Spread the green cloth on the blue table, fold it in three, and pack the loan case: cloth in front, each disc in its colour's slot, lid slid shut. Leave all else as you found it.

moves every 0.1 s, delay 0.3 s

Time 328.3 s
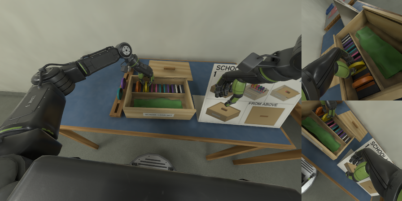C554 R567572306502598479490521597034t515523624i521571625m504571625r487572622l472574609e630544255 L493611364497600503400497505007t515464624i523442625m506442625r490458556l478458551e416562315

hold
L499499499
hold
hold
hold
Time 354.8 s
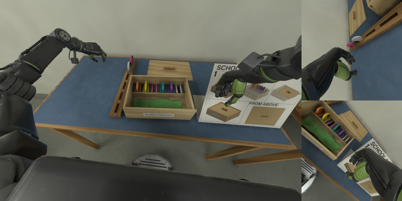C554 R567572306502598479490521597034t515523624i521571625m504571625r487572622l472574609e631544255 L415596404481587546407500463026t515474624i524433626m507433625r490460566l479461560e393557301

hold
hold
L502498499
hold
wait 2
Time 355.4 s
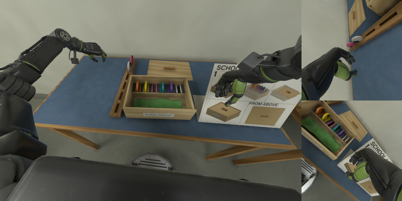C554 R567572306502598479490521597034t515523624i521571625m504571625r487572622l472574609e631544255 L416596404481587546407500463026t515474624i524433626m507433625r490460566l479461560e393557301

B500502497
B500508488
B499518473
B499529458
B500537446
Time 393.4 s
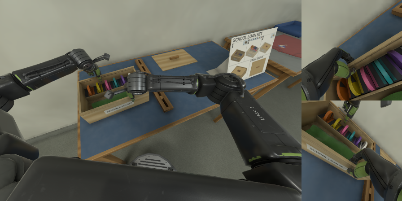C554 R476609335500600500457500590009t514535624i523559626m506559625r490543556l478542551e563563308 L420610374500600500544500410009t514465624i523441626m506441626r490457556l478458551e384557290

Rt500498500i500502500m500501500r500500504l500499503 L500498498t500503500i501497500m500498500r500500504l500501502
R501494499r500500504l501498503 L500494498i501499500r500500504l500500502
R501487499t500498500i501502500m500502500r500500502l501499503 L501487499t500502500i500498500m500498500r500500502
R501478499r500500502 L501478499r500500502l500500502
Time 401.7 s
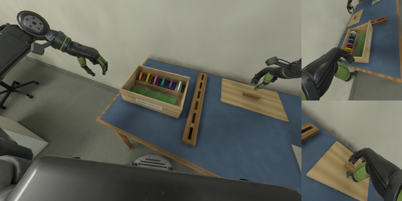C554 R653601350499600499541501591033t514523624i524571625m506571625r490540566l479539559e631556251 L437578349505600501404505474033t515477624i523429625m506429625r490460566l479461560e377552282

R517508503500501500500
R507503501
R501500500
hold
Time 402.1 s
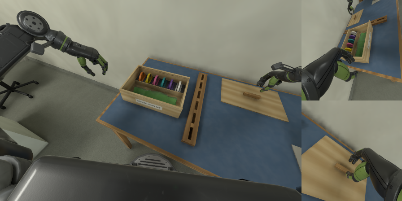C554 R664607351499600499543501590033t514523624i524571625m506571625r490540566l479539559e629558257 L437578349505600501404505474033t515477624i523429625m506429625r490460566l479461560e377552282

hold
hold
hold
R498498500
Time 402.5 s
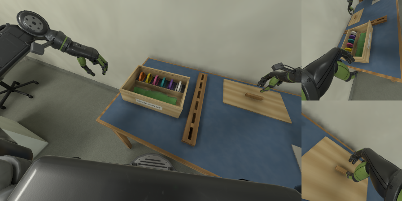C554 R664607351500600500543501590033t514523624i524571625m506571625r490540566l479539559e629559258 L437578349505600501404505474033t515477624i523429625m506429625r490460566l479461560e377552282

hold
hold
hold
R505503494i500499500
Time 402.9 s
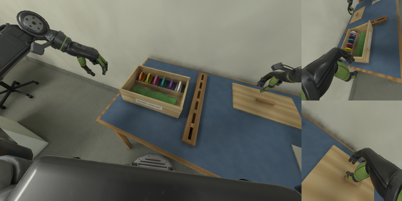C554 R664607352500600500543501590033t514523624i524571625m506571625r490540566l479539559e629559258 L437578349505600501404505474033t515477624i523429625m506429625r490460566l479461560e377552282

R511509488t501501500
R519516481t501507499i499496499m500497499r500500499l500501500
R522522478501500500500t500504500i500496500m500496500r500500501
R519525481t501507498i499496499m500497499r500500499
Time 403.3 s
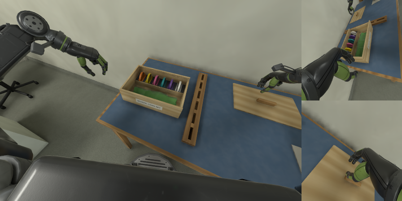C554 R667610349500600500543500590032t515523624i524570625m506571625r490540566l479539559e630559257 L437578349505600501404505474033t515477624i523429625m506429625r490460566l479461560e377552282

R511524488t500499501i500499501m500498501r500500501l500500501
R505519494t501508498i499496499m500496499r500500499l500500499
R501513498t500496501i500501500m500501501r500500501l500500501
R499507500t499499500i500501500m500501500
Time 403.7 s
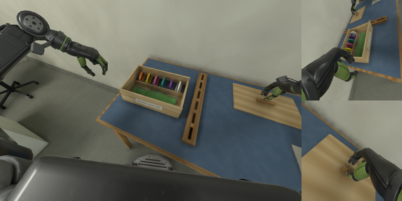C554 R674620342500600500543500590024t515528624i523567625m506567625r490540566l479539559e630562253 L437578349505600501404505474033t515477624i523429625m506429625r490460566l479461560e377552282

Rt499496501l500500501
Rt500499501
Rt500504500i500496500m500496500
Rt500505500
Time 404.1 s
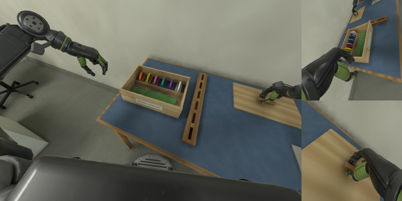C554 R674623342500600500543500590026t515527624i523567625m506567625r490540567l478539560e630564253 L437578349505600501404505474033t515477624i523429625m506429625r490460566l479461560e377552282

Rt500505500i500496500m500496500
Rt500499500i500496500m500496500
Rt500499500i500496500m500496500
Ri500495500m500496500
Ri500495500m500496500
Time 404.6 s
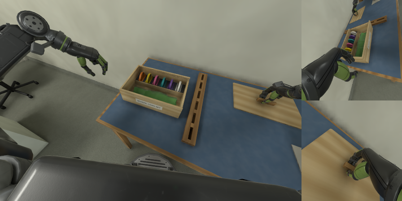C554 R674623342500600500543500590018t515529625i523562625m506562625r490540567l478539560e630564253 L437578349505600501404505474033t515477624i523429625m506429625r490460566l479461560e377552282

R499499499t500506498i500498499m500498499r500500499
Rt502518495i499493497m499494497r500500497l501500498
Rt503529489i498488495m499489494
Rt503531488i497486494m499487493r500500497l501500497
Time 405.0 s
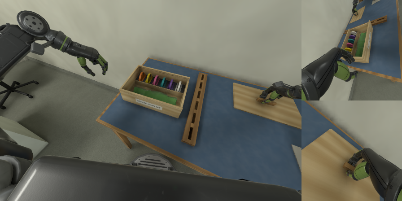C554 R674623342500600500543500590015t515528624i524559626m507559625r490540566l478539560e630564253 L437578349505600501404505474033t515477624i523429625m506429625r490460566l479461560e377552282

Ri497485494m499486493r500500497
Rr500500497l501500497
Rr500500497
Rr500500497l500500498
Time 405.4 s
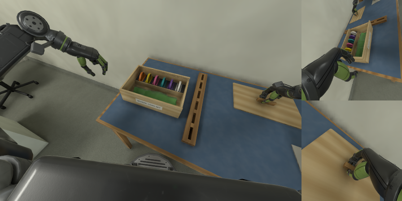C554 R674623342500600500543500590012t515531624i523558625m506559624r490540563l479539557e630564253 L437578349505600501404505474033t515477624i523429625m506429625r490460566l479461560e377552282

Rl500500498
R500494499r500501497l500500498
R499489499
R497480499l500501498e503490496
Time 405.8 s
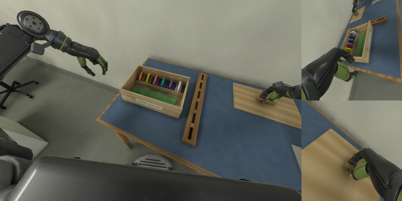C554 R674623342500600500543500590012t515531624i523558625m505558624r490540559l479539554e630564253 L437578349505600501404505474033t515477624i523429625m506429625r490460566l479461560e377552282

R493472499
R487464496r499501499
R479460495
R474458493500499499500r500501499l500501499
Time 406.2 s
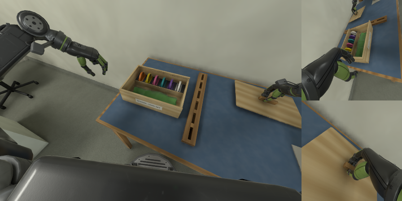C554 R672614341500600500543500590012t515531624i523558625m505559625r490541557l479540552e631560251 L437578349505600501404505474033t515477624i523429625m506429625r490460566l479461560e377552282

R470459493
R466465492
R461474491r499502500
R456483490500499500500
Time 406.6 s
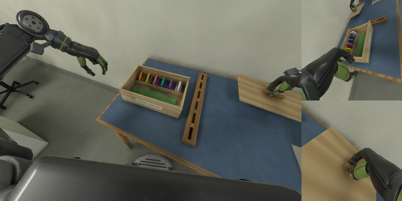C554 R663600339501600501542499591012t515531624i523558625m505559625r490542556l478541551e633555243 L437578349505600501404505474033t515477624i523429625m506429625r490460566l479461560e377552282

R452490489500498500500
R450494488
R450494488499499501500
R450494488499498501500
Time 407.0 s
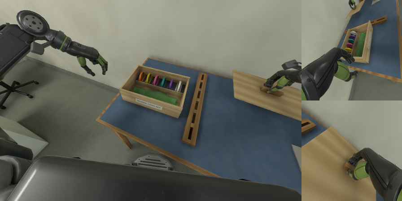C554 R642592335501600501540499591012t515531624i523558625m505559625r489543556l478541551e634553237 L437578349505600501404505474033t515477624i523429625m506429625r490460566l479461560e377552282

R451494488
R450495488500499500500
R451495489500499500500
R453495489500498500500e500499511
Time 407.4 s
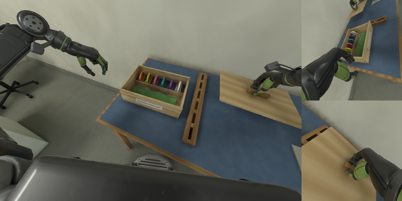C554 R620591330500600500539500592012t515531624i523558625m505559625r489543556l478541551e634552235 L437578349505600501404505474033t515477624i523429625m506429625r490460566l479461560e377552282

R457495490e499498514
R467495492
R478496494
R489497497
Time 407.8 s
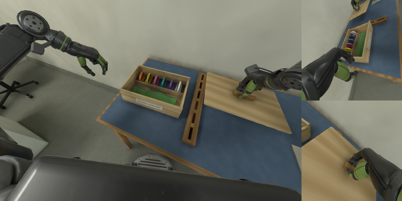C554 R601590326501600501537499593012t515531624i523558625m505559625r489543556l478541551e634552239 L438578350505600501404505474033t515477624i523429625m506429625r490460566l479461560e377552282

hold
hold
hold
hold
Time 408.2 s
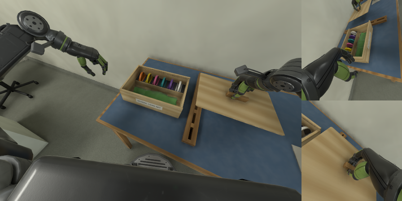C554 R597589325500600500537499593012t515531624i523558625m505559625r489543556l478541551e634552241 L437578349505600501404505474033t515477624i523429625m506429625r490460566l479461560e377552282

R499501500500498499500
R499505500500496497500
R498511501500495496500
R497515501500495496500
R497518501
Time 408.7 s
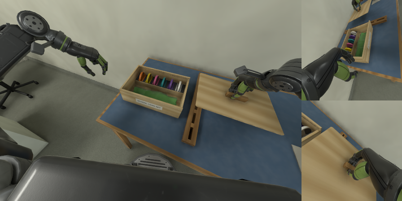C554 R597591326502600500534499594012t515531624i523558625m505559625r489543556l478541551e634553241 L437578349505600501404505474033t515477624i523429625m506429625r490460566l479461560e377552282

R498518500500499499500
R498514499
R498508499
hold
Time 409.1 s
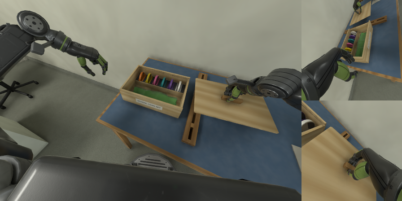C554 R596599326506600500530498595012t515531624i523558625m505559625r489543556l478541551e634555242 L437578349505600501404505474033t515477624i523429625m506429625r490460566l479461560e377552282

hold
R500498499
hold
hold
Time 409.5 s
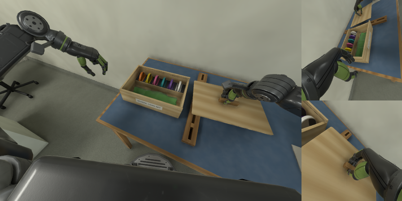C554 R596602326506600500530498595012t514531624i523558625m505559625r489543556l478541551e634555242 L438578349505600501404505474033t515477624i523429625m506429625r490460566l479461560e377552282

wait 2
R501498499
hold
R500498499
hold
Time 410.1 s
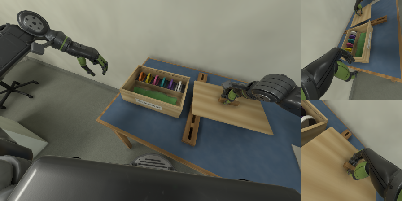C554 R596602326506600500530498595012t515531624i523558625m505559625r489543556l478541551e634555242 L437578349505600501404505474033t515477624i523429625m506429625r490460566l479461560e377552282

hold
R497496500500500499500
R493495500
R490493501499500498500
R489493501499501498500
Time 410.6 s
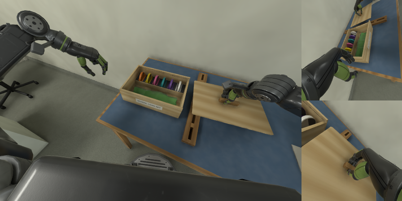C554 R596602326506600500530498595012t514531624i523558625m505559625r489543556l478541551e634555243 L437578349505600501404505474033t515477624i523429625m506429625r490460566l479461560e377552282

R488493502499501498500
R488495502
R488496503
R489498503
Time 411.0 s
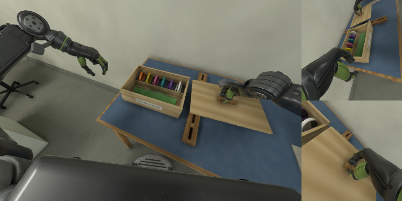C554 R592600327508600499531499595012t515531624i523558625m505559625r489543556l478541551e632556248 L437578349505600501404505474033t515477624i523429625m506429625r490460566l479461560e377552282

R492501503500501499500
R496503502499501498500
R499502502499501498500
R500501503500502498500
